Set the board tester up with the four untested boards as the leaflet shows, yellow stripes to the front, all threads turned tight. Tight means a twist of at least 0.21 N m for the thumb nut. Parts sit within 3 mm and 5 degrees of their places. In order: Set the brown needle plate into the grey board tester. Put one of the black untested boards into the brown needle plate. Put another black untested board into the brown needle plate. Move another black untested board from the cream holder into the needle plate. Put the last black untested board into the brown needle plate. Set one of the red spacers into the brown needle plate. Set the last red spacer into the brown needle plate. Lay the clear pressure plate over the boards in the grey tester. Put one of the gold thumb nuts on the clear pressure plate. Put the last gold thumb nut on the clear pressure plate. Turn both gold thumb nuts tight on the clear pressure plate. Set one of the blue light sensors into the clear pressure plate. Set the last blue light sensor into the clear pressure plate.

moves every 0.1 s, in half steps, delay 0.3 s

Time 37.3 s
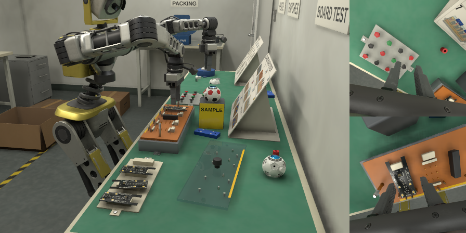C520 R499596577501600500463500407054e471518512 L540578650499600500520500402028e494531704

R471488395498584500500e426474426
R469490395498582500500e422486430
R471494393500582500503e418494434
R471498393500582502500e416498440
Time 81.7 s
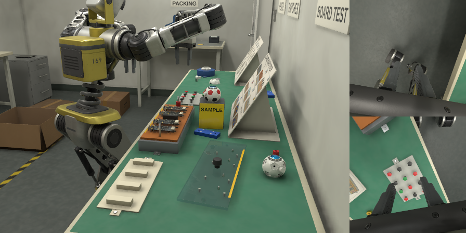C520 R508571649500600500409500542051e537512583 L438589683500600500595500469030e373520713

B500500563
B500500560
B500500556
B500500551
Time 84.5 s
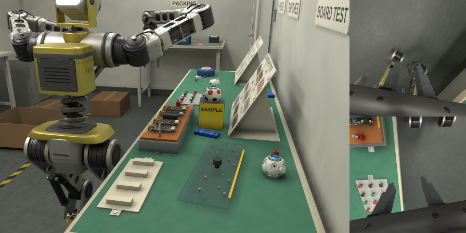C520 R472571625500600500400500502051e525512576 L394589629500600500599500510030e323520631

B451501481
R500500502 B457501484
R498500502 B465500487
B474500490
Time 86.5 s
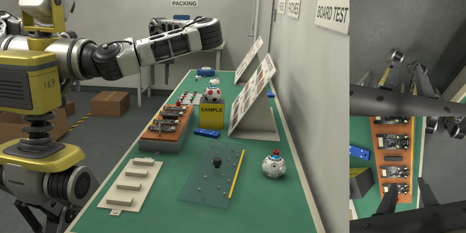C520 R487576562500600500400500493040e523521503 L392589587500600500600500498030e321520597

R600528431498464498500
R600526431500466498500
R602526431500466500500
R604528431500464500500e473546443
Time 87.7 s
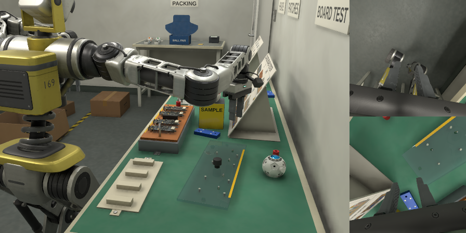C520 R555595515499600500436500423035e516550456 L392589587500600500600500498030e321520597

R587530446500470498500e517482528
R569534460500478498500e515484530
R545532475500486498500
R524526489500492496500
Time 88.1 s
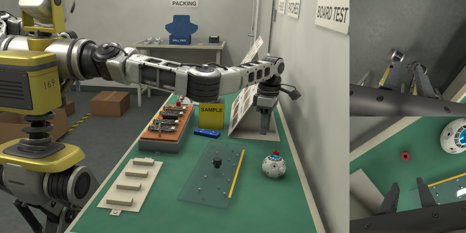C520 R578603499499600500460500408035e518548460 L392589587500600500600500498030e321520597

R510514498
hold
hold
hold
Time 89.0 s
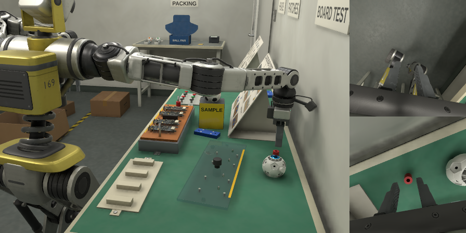C520 R584608496500600500467500406035e520546463 L392589587500600500600500498030e321520597

R498544502e510486512
R500526500
hold
hold
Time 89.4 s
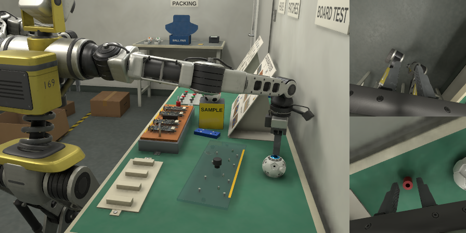C520 R583617496500600500467500406035e520546464 L392589587500600500600500498030e321520597

R500500500500500502477
R500500500
hold
hold
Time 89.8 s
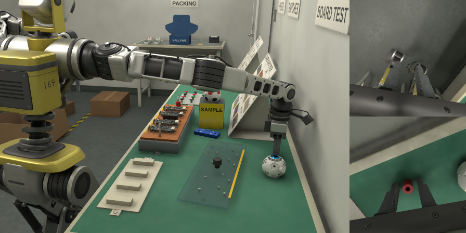C520 R583619496500600500467500406033e521544465 L392589587500600500600500498030e321520597

R500500500500500500493
R500500500500500500504
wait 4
R500476500
R500448500
R500424500
R500410500
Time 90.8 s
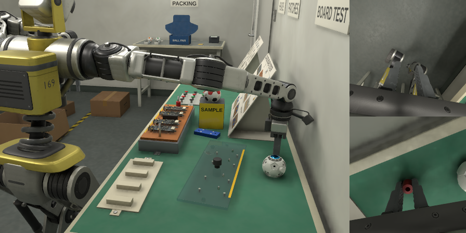C520 R583619496500600500467500406018e521544466 L392589587500600500600500498030e321520597

R500414500
R500432500
R500462500
R500488502
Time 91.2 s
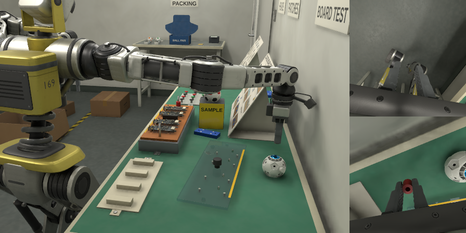C520 R583604496500600500467500406018e520544462 L392589587500600500600500498030e321520597

hold
hold
hold
hold
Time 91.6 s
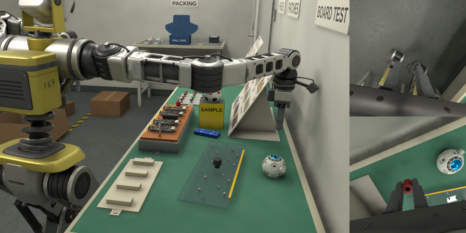C520 R583594496500600500467500406018e520544462 L392589587500600500600500498030e321520597

hold
hold
R500500502
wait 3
B496500500
B484500500
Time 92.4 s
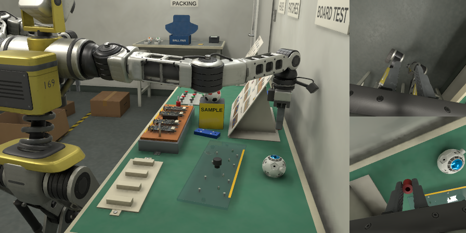C520 R583594496500600500467500406018e520544463 L392589587500600500600500498030e321520597

R500500498 B469500500
B456500500
B449500500
B450500500
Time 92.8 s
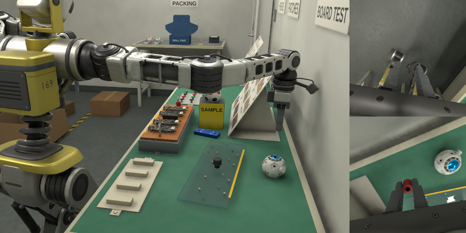C520 R582594493499600500467499406018e519544460 L390589583500600500600500498030e321520594

B459500501
B473500501
B489500500
hold
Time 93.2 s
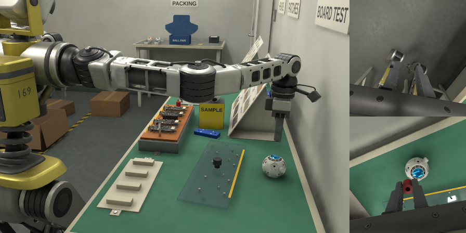C520 R575594471500600500467500406018e512544440 L383588562500600500600500498030e314520574

hold
hold
hold
hold
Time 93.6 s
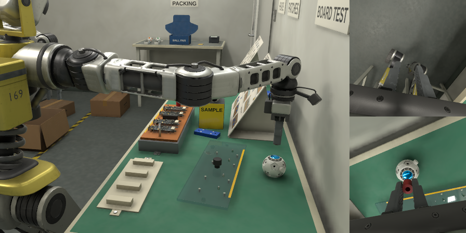C520 R573594468500600500467500406018e510544433 L381589558500600500600500498030e311520567

hold
R474498513
R445496529
R427494536
R417494542
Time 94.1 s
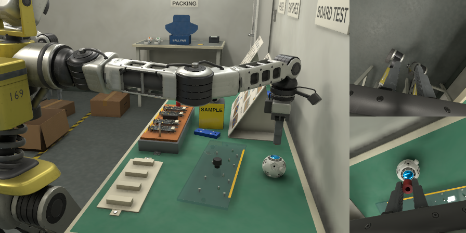C520 R573594468500600500467500406018e510544434 L381589558500600500600500498030e311520568

R405492550e483516474
R393492555e485514478
R388492557e488510484
R388492557e496508496
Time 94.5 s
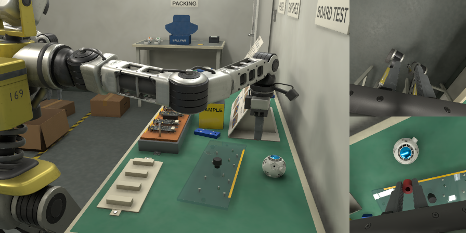C520 R558593475500600500467500406018e506546426 L381589558500600500600500498030e311520568

R397492553
R403494550
R399492551
R390492557
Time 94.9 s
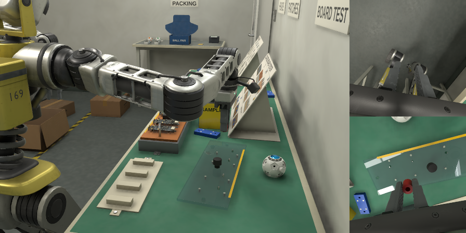C520 R534591487500600500467500406018e504549423 L381589558500600500600500498030e311520568

R388492559
R393494555
R411500546
R431504536
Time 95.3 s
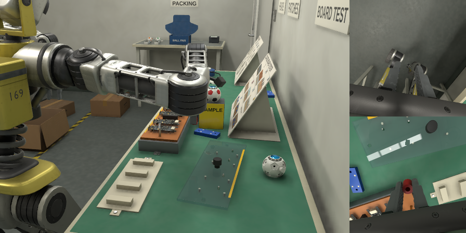C520 R509589500500600500467500406018e508544431 L381589558500600500600500498030e311520568

R453508525
R472512515
R486508508
hold
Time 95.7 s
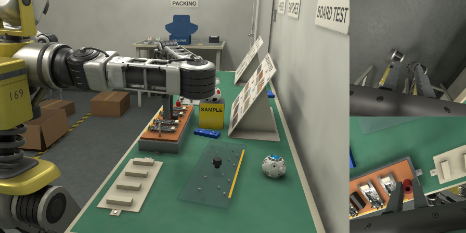C520 R492589509500600500467500406018e512541440 L381589558500600500600500498030e311520568

hold
hold
R500502502
R498504502
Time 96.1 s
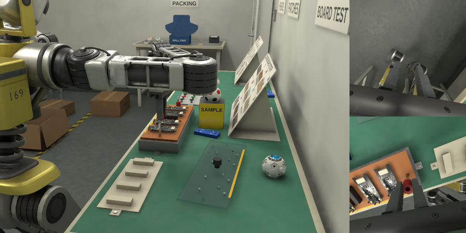C520 R488591510499600500467500406018e513540443 L381589558500600500600500498030e311520568

R496508502
R496510504
R496508504
R496508502
R496508502
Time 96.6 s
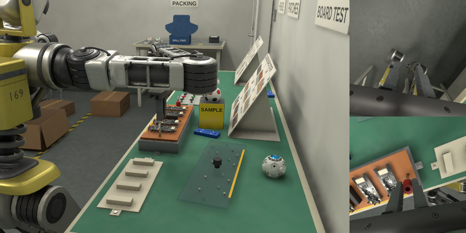C520 R487592511499600500467500406018e513540444 L381589558500600500600500498030e311520568

R496508502
R498510502
R500510500
R500510500
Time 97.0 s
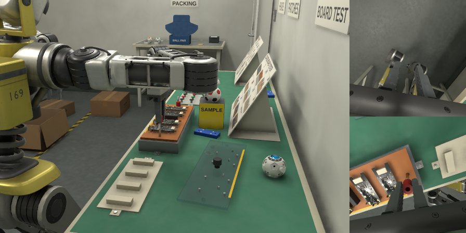C520 R486594511499600500467500406018e514540445 L381589558500600500600500498030e311520568

R500510500
R500510500
R500510500
R500510500
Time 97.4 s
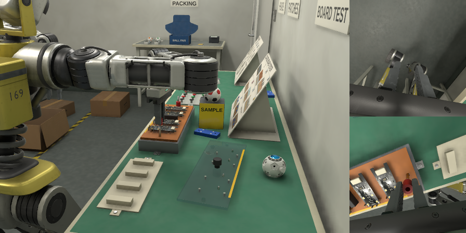C520 R486596512499600500467500406018e514540445 L381589558500600500600500498030e311520568

R500510500
R500510500
R500508500
R500506500
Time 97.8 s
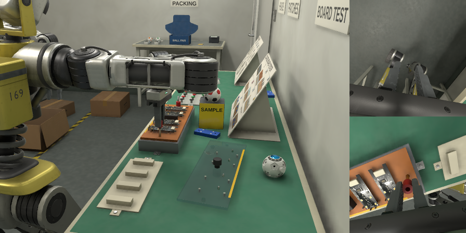C520 R486598512499600500467500406018e514540445 L381589558500600500600500498030e311520568

hold
hold
hold
R500512500
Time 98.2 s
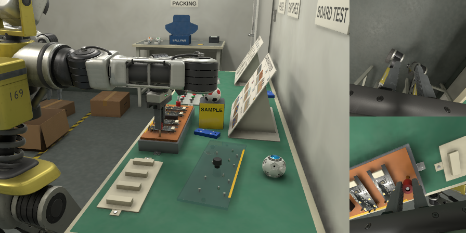C520 R486600512499600500467500406018e514540445 L381589558500600500600500498030e311520568

R500522500
R500524500
R500522500
R500518500
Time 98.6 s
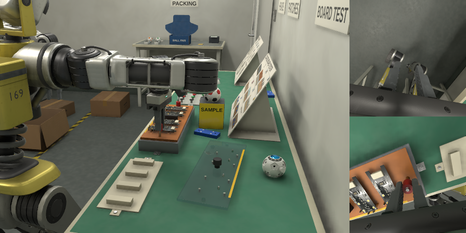C520 R486602512499600500467500406018e514540445 L381589558500600500600500498030e311520568

R500514500
R500508500
hold
hold
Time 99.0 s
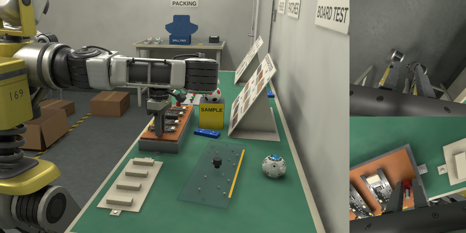C520 R486607512500600500467500406018e514540446 L381589558500600500600500498030e311520568

R500500500500500500512
hold
hold
hold
hold
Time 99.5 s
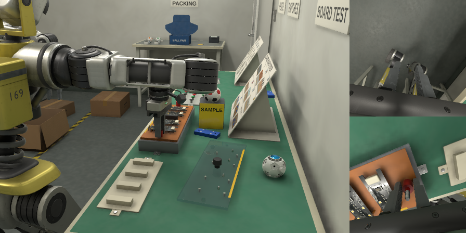C520 R486607512499600500467500406030e514541446 L381589558500600500600500498030e311520568

hold
R500480500
R502456500500504500500
R510440498500516500500
R522434497500532500504
R536434495498550500500
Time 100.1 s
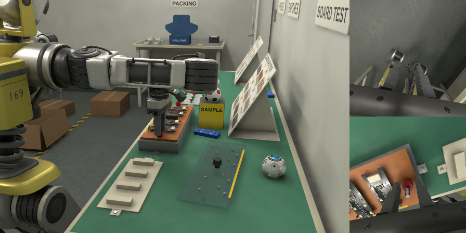C520 R486604512499600500467500406030e514540446 L381589558500600500600500498030e311520568

R544438493498566500509
R550440491500576500500
R554442489500582498505
R556446487498584498500e498506490
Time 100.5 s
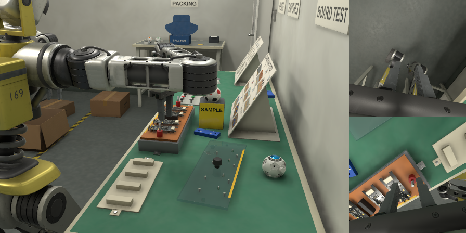C520 R492589511499600500440500420039e513540442 L381589558500600500600500498030e311520568

R556452485500582500500e498508492
R557464475500582500500e494512486 Le500502502
R557476463500584500500
R557488453500584498500
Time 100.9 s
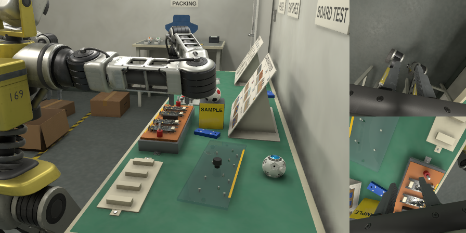C520 R504577508500600500404500470044e512540439 L381589558500600500600500498030e311520568

R557498447498584500500
R553506445498582500500
R545516445498582500500e477504455
R533530445500582498500e469486445
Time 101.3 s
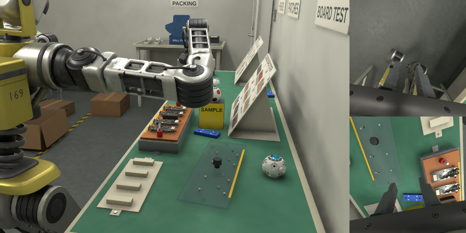C520 R517572500500600501406500533044e510544434 L381589558500600500600500498030e311520568

R525540445500582498500e464478441
R517548444500582498500e461482445
R513554444498582500500
R511554446498580500500
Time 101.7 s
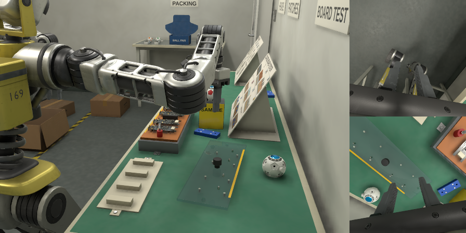C520 R526577487500600500444500583044e505544424 L381589558500600500600500498030e311520568

R511552450500576500500
R507544458500564500500e473504473
R505532468500548500500e479508479
R504516484500526498500
